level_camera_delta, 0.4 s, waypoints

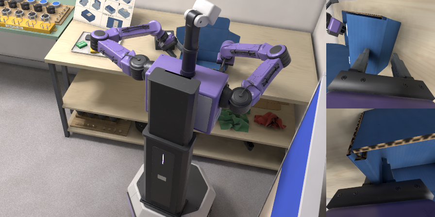R 409 1318 1670, 8 91 41, -98 0 19, 14. L 142 1257 1704, 70 70 -14, -69 71 13, 58. Base. Camera 2081, 3 71 71, 100 -4 0

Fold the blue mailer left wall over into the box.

R498504501501500500498 L533504496512500523502 B500500500
